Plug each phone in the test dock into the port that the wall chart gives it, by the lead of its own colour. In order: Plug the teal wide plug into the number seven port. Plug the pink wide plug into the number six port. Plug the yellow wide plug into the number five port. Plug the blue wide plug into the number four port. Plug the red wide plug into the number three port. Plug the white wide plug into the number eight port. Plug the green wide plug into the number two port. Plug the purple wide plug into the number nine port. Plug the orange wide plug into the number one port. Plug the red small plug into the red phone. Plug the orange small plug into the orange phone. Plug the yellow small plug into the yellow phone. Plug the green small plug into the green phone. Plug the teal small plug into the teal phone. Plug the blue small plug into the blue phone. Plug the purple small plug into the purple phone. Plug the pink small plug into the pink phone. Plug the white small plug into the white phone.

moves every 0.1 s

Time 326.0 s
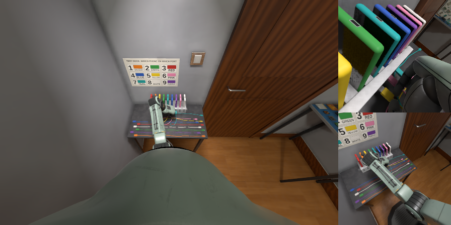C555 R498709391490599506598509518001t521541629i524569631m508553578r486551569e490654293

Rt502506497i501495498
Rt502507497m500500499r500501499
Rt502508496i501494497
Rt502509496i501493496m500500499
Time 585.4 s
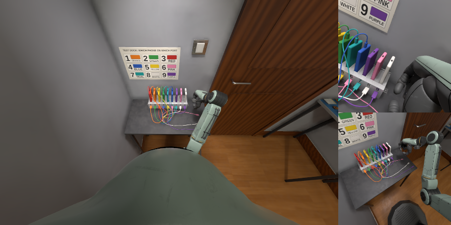C555 R545658376482598508505493600006t522538629i524574631m508552589r487549579e523655284

R527525467500498484500
R527525467500498484500
R526525467499499484500
R526526467499499484500
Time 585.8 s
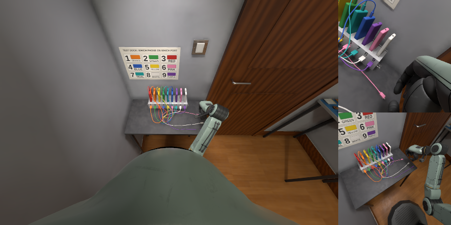C555 R558669361505600507501493600006t522538629i524574631m508552589r487549579e518661271

R525526468500499484500
R524527470500499485500
R518529477499499489500
R511531486499499493500
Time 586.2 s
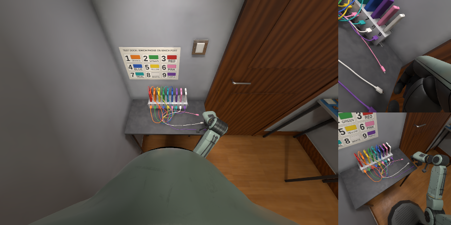C555 R568681350524597507498493600006t522538629i524574631m508552589r487549579e511665258

R505531494
R501528498
R500516500
R499505500500500499500
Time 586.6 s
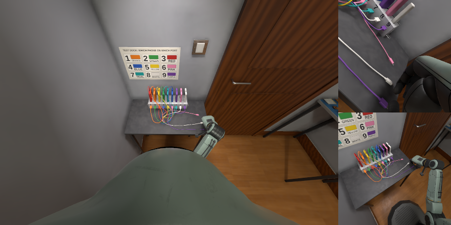C555 R569691348525596507498494600006t522538629i524574631m508552589r487549579e507666254

hold
hold
R501502500500501505500
R501506500499501511500
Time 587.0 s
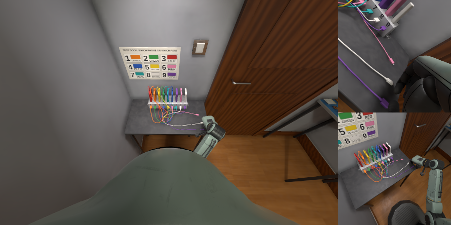C555 R569691348521598507499493600006t522538629i524574631m508552589r487549579e508666254

R501508501499501514500
R502508501499501516500
R501508500498501516500
R501508500498501515500
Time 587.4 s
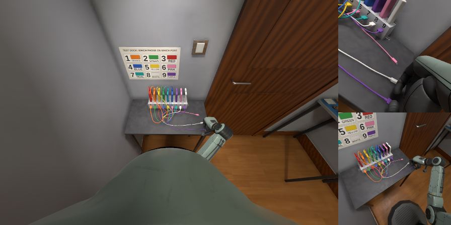C555 R568695348497600504501496600006t522538629i524574631m508552589r487549579e514665259

R501509500499500512500
R501509500500500509500
R501510500500501505500
R500510500
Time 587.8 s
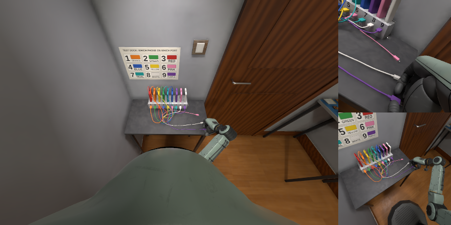C555 R568700349486599504503496600006t522538629i524574631m508552589r487549579e517664261

R499507500
hold
hold
Rt500501501i500498500
Rt500504501i500495500
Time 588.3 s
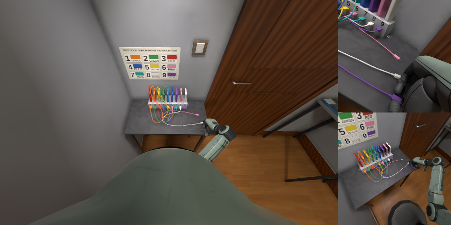C555 R568700349486599504503496600005t522539628i524573631m508552589r487549579e517664261

hold
Ri500495500
Rt500498501i500499500
Rt500500499i500498499r500500499
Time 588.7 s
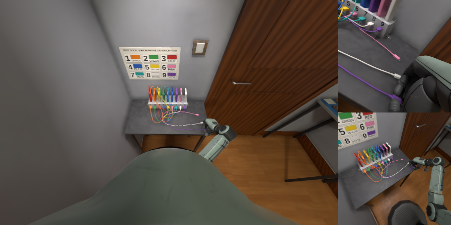C555 R568700349486599504503496600001t522541628i524570631m508552589r487549579e517664261

Rt501501499i501497498m500500496r500500496
hold
Rt500503500m500500496r500500496
Ri500497499m500500496r500500497
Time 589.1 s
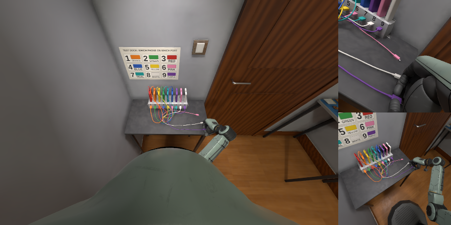C555 R568700349486599504503496600000t522541627i525569630m508553585r487549575e517664261

Rr500500497
Rm501500496r500501497
Rt501503500m501500496r500501497
R500502500
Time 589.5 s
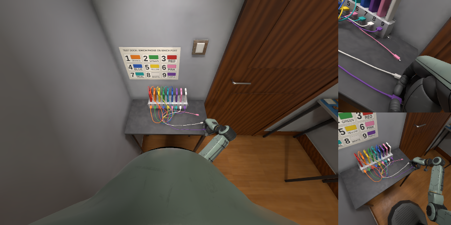C555 R568700349486599504503496600000t522542628i524569630m509553579r487550571e517664261

R500497500m500501498r500501498
R500491500
R504489501499499502500
R510491500498499504500
